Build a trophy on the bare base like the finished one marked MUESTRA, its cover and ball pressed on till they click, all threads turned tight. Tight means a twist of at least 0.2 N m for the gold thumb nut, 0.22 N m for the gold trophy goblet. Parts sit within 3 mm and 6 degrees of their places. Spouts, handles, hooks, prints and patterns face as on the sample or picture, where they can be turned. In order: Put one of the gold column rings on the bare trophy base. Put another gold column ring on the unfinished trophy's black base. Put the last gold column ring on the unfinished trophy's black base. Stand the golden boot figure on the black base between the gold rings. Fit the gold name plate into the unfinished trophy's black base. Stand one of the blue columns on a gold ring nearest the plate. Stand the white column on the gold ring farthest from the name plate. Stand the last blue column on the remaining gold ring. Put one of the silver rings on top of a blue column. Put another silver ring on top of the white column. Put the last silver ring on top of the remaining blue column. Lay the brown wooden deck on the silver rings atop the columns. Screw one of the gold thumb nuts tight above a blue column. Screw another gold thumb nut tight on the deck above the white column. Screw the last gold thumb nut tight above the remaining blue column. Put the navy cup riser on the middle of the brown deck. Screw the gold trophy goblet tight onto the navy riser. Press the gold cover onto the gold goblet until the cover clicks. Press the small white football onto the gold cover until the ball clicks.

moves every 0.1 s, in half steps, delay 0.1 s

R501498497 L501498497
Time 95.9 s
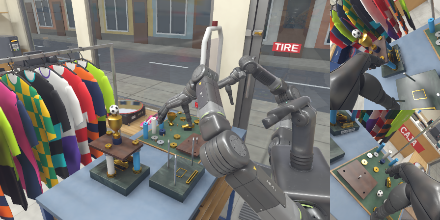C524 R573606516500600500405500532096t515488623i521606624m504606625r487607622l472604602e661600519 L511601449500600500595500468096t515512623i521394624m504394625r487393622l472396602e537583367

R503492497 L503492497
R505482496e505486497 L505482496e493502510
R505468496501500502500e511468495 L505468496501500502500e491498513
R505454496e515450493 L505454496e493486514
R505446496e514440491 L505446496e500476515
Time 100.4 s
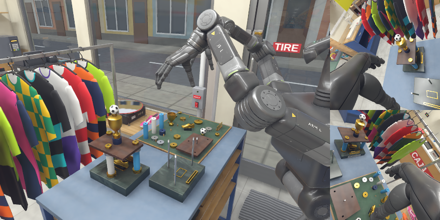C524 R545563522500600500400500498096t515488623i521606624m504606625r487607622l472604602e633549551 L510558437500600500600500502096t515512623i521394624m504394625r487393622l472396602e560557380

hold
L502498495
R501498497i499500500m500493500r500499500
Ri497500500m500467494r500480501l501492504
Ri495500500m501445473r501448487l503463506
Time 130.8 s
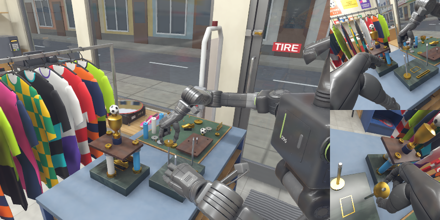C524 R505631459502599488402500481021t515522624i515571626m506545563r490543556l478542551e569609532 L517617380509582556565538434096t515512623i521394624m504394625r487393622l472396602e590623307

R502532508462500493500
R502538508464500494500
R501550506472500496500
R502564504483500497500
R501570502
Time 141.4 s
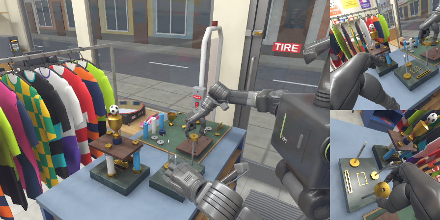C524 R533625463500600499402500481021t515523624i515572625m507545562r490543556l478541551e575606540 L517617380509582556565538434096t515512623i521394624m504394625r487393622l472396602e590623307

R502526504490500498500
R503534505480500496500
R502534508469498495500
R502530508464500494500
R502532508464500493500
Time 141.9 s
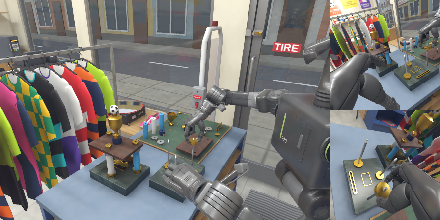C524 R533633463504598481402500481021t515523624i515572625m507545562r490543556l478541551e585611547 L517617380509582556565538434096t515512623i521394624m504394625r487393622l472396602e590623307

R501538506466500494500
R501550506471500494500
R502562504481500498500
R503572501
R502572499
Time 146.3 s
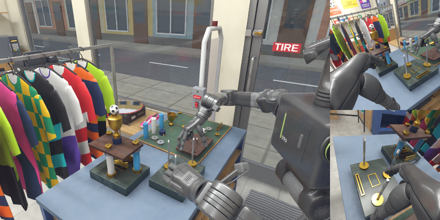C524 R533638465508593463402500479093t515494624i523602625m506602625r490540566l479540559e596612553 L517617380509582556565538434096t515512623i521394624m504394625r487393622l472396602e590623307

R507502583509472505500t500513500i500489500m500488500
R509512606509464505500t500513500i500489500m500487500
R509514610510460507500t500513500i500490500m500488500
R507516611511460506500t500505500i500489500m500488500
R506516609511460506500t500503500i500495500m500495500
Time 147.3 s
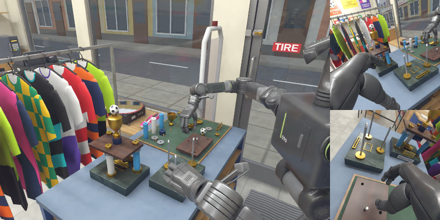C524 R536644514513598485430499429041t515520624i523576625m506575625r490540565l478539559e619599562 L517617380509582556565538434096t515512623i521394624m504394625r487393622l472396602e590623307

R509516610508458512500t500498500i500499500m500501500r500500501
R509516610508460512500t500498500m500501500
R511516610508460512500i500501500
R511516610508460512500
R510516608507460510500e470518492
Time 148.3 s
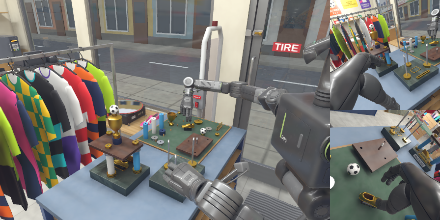C524 R540653565500600499484499401042t515518624i523575625m506575625r490540566l478539559e609605560 L517617380509582556565538434096t515512623i521394624m504394625r487393622l472396602e590623307

hold
hold
hold
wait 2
R500496496
hold
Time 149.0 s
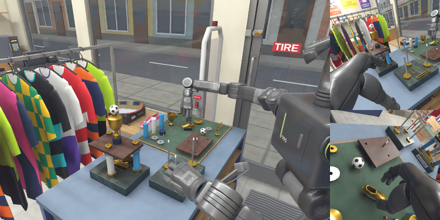C524 R540654567500600500486500401042t515518624i523575625m506575625r490540566l478539559e608606559 L517617380509582556565538434096t515512623i521394624m504394625r487393622l472396602e590623307

hold
hold
R502510499500496500500
R503524497500494500500
R503540497500492500500
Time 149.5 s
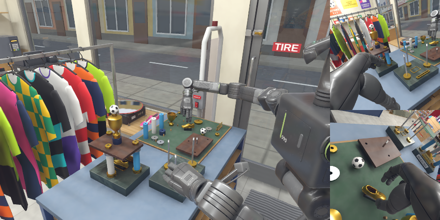C524 R540656566500600500488500401042t515518624i523575625m506575625r490540566l478539559e607606559 L517617380509582556565538434096t515512623i521394624m504394625r487393622l472396602e590623307

R503544497502494499500
R501542497
R501530497
R501516497
hold
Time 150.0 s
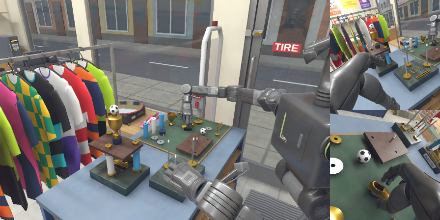C524 R540665566501600500491500400042t515518624i523575625m506575625r490540566l478539559e606610558 L517617380509582556565538434096t515512623i521394624m504394625r487393622l472396602e590623307

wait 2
Rt500505500i500495500m500496500
hold
Rt500505500i500495500m500496500
Rt500504500i500495500m500496500
Rt500503500i500495500m500496500
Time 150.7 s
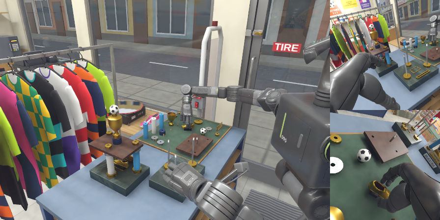C524 R540666566501600500491500400032t515524624i523569625m506571625r490540566l478539559e606610558 L517617380509582556565538434096t515512623i521394624m504394625r487393622l472396602e590623307

Rt500503500i500495500m500496500
Rt500504500i500495500m500496500
Rt500504500i500495500m500496500
Rt500504500i500495500m500496500
Rt500499500i500500499m500496500
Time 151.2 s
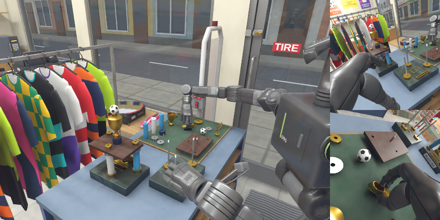C524 R540666566501600500491500400021t515528624i524562626m506564625r490540566l478539559e606610558 L517617380509582556565538434096t515512623i521394624m504394625r487393622l472396602e590623307

Rt500504499i500497499m500499500
R502496499t501513496i499493498m500497498r500500498l501501498
R502480499t502521494i499490497m500493497r500500497
R501460497t502522493i498489496m500491496r500500497l501501497
R501428493499502503500i498488496r500500497
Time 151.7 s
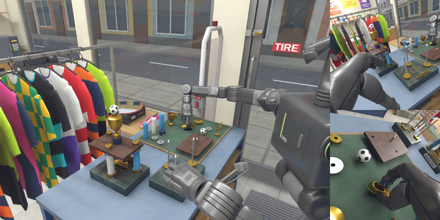C524 R540664566501600500491500400017t515530624i524561625m506563625r490540564l479539557e606609558 L517617380509582556565538434096t515512623i521394624m504394625r487393622l472396602e590623307

R499408483498506501500r500500497l500500498
R496408462498518501500m499491496r500500497l500500498
R491426438497530499500r500500497l500500498
R490450425497538499500
R487466420496540500500t503521493r500501497l500501498
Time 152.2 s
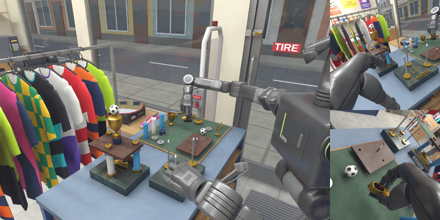C524 R538645558500600499477499403017t515530624i524560625m506563625r490540559l479540554e614602561 L517617380509582556565538434096t515512623i521394624m504394625r487393622l472396602e590623307

R486476416495542503500
R485478415495542503500
R486476416494542501500r499501499l500501499
R486476416494542501500
R486476416495542503500
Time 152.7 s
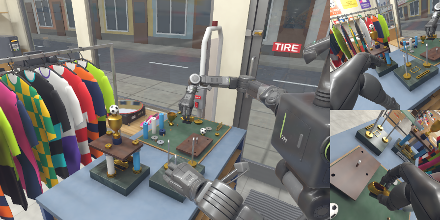C524 R535639538499600495446496416017t515530624i524561625m506563625r490541557l478541552e622595563 L518617380509582556565538434096t515512623i521394624m504394625r487393622l472396602e590623307

R486476416496542502500r500502499l500500499
R486476418496542500500
R486476418494544501500
R486476416494544501500
R486476418496542502500
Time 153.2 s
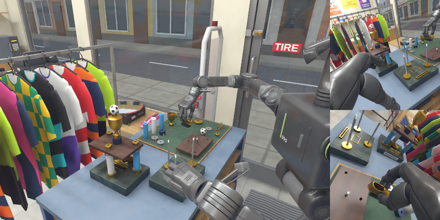C524 R531634518496600493420493441017t515530624i524561625m506563625r490543556l478542551e623594563 L517617380509582556565538434096t515512623i521394624m504394625r487393622l472396602e590623307

R486476418496542502500e460524494
R486476416496542502500
R486476418497542503500
R486478418497542503500
R485476419497542503500t504521494i498488496m500491497
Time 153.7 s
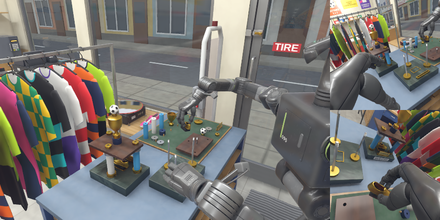C524 R527629498492599492405490471017t515530624i524561625m506563625r490543556l478542551e609603560 L517617380509582556565538434096t515512623i521394624m504394625r487393622l472396602e590622307

R485476419497542503500
R486476418498542505500
R486476418498542505500e383522428
R486474418497542503500
R488476417499542503500
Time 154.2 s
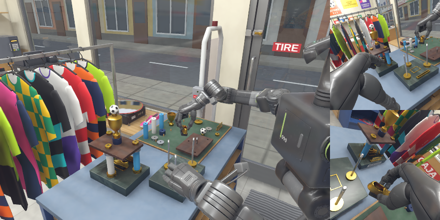C524 R523624479486599494401486506017t516530625i524561626m506563625r490543556l478542551e582610545 L517617380509582556565538434096t515512623i521394624m504394625r487393622l472396602e590623307

R488480417499542503500e394482404
R488484417500542504500e406460400
R489494419500542504500e420438407
R490510421497540503500e436420413
R490540430497536503500e451432423
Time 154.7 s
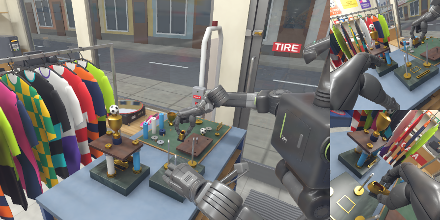C524 R520621459482598499410484540017t516530625i524561626m506563625r490543556l478542551e560600522 L517617380509582556565538434096t515512623i521394624m504394625r487393622l472396602e590623307

R491564442497530503500e465462435
R496586462499520503500e478484453
R499594483498512501500e488486470
R501594497e495486485
R503590503e497492488
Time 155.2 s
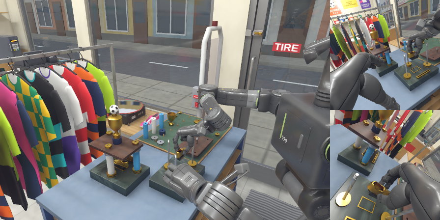C524 R518639448480598502420482557017t516530625i524561626m506563625r490543556l478542551e555594511 L517617380509582556565538434096t515512623i521394624m504394625r487393622l472396602e590623307

R503572503e497502495
R503552503
R503526501
Rt503520493i497487495
hold
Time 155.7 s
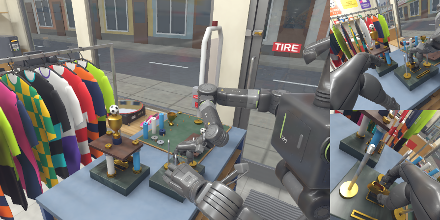C524 R518653448480598501420483557017t516530625i524561626m506563625r490543556l478542551e554595510 L517617380509582556565538434096t515512623i521394624m504394625r487393622l472396602e590623307

hold
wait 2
R502498504
R503498505
hold
R502498504
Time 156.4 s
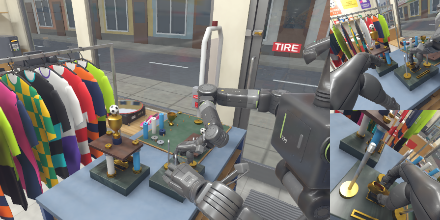C524 R518653448480598501420483557017t516530624i523561625m506562625r490543556l478542551e554595511 L517617380509582556565538434096t515512623i521394624m504394625r487393622l472396602e590623307

hold
hold
R503504503
R506510504499502503500
R507512506
R504508505499500503500
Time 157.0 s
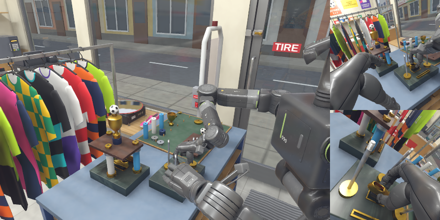C524 R518654449479598501420483558017t516530624i523561625m506562625r490543556l478542551e555596511 L517617380509582556565538434096t515512623i521394624m504394625r487393622l472396602e590623307

R503502503
R505500502
R510500502t502521493m499492497
R511500504
R509500505498500496500
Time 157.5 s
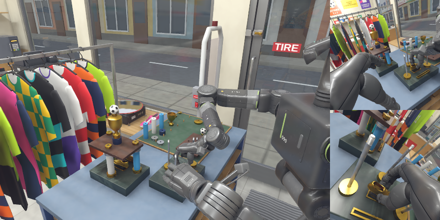C524 R519655449478598501420482557017t516530624i523561625m506562625r490543556l478542551e555597511 L517617380509582556565538434096t515512623i521394624m504394625r487393622l472396602e590623307

R504500505499500489500
R500504504498500481500
R493506503499498474500
R491508504499498474500
R490506502499500478500
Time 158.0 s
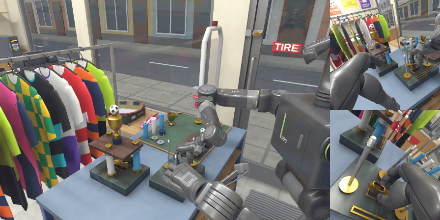C524 R518656449491600500418493557017t516530624i523561625m506562625r490543556l478542551e555596512 L517617380509582556565538434096t515512623i521394624m504394625r487393622l472396602e590623307

R495504503500500485500
R497502503499500494500
Rt501520493
hold
hold
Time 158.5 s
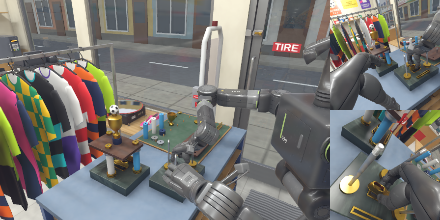C524 R517656449499600499418499557017t516530624i523561625m506562625r490543556l478542551e555597512 L517617380509582556565538434096t515512623i521394624m504394625r487393622l472396602e590623307

Rt501511497i499494498m500496498
Rt501500500i500501500m500500501
Rt500499500m500501500
R503500503t500499500i500502500m500502500
Rt500499500i500502500m500502500
R503498503t500498500i500503500m500503500
R501482502t500492500i500509500m500508500r500498504l500499503e499484498
R501460502t499491500i500510500m500509500r500499503
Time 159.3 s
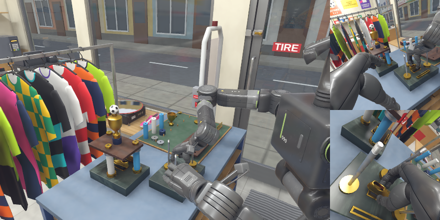C524 R518657449499600499418499557025t516526625i524565626m506566625r490543556l478541551e555596512 L517617380509582556565538434096t515512623i521394624m504394625r487393622l472396602e590623307

R500428500500500500500t499494500r500498507l501498506
R503404501t500498500r500500504l501500503e503446503 Le498500501
R504384505r500500504l500500503e507416501
R505382511m501500500r500500502l500500502e511422506
R512386530r500500502e521440526
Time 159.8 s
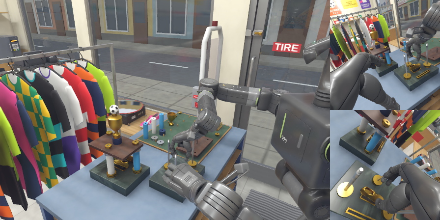C524 R518637449499600499418499557041t515519625i524574626m506574625r490541563l478540557e556581513 L517617380509582556565538434096t515512623i521394624m504394625r487393622l472396602e590623307

R520402553l501500501
R531432582t500501500r500499501l501500501
R539466603r500499501
R542500615r500499501
R541518613l500499501
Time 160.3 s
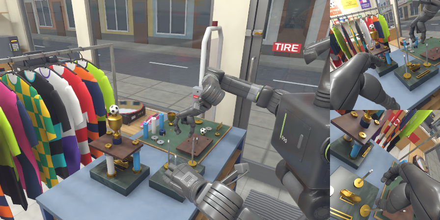C524 R524620466499600499418499557040t515519625i524574626m507574625r490540565l479540559e568577531 L517617380509582556565538434096t515512623i521394624m504394625r487393622l472396602e590623307

R540528611e582526592
R541530609e593522587
R542528610502502499500
R542530610
R542530610
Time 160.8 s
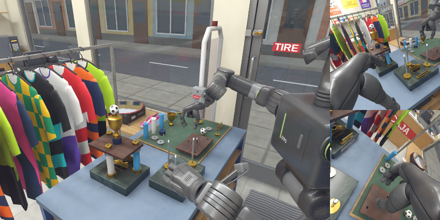C524 R533626493499600500418499557040t515519625i524574626m507574625r490540566l479539560e591584552 L517617380509582556565538434096t515512623i521394624m504394625r487393622l472396602e590623307

R541530609
R544530610
R548530608
R550528604
R554530603
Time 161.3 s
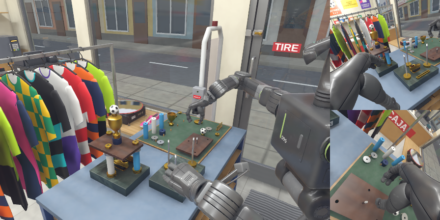C524 R544634520499600500418500557040t515519625i524574626m507574625r490540566l479539560e623593563 L517617380509582556565538434096t515512623i521394624m504394625r487393622l472396602e590623307

R558530601
R563532599
R570530593500502500500e630520477 Le501500502
R575532591e628520467
R579530580e619520458
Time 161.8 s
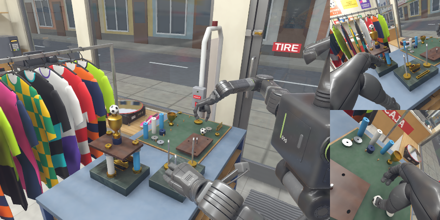C524 R559642544499600500418500558040t515519625i524574626m507574625r490540566l479539560e656597560 L518617380509582556565538434096t515512623i521394624m504394625r487393622l472396602e590623307

R586532577
R591530573
R592530570
R587530565e585500441
R577530557e567500449
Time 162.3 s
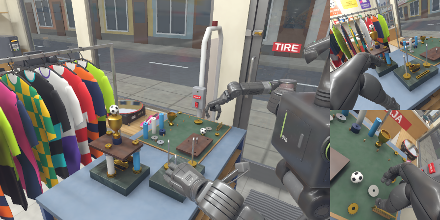C524 R580650562499600500418499558040t515519625i524574626m507574625r490540566l479539560e681598546 L518617380509582556565538434096t515512623i521394624m504394625r487393622l472396602e590623307

R558528544501502497500e545502464
R534522526e524500480
R513514509e510502493
R503506503e504502494
hold
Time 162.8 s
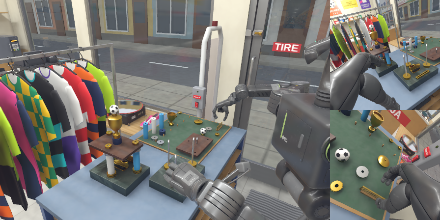C524 R591656570500600500419500558040t515519625i524574626m507574625r490540566l479539560e687599541 L518617380509582556565538434096t515512623i521394624m504394625r487393622l472396602e590623307

R497498499
hold
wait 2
R494498496
R493500494
hold
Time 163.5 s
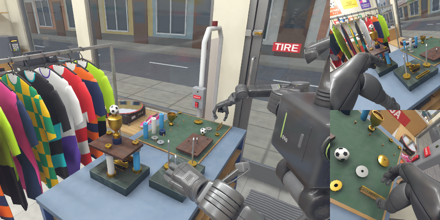C524 R591656570500600500419500559040t515519625i524574626m507574625r490540566l479539560e687599541 L518617380509582556565538434096t515512623i521394624m504394625r487393622l472396602e590623307

hold
hold
R500510500t500504500i500497500m500497500
R500524500t500506500i500495500m500495500
R500538500i500495500m500495500
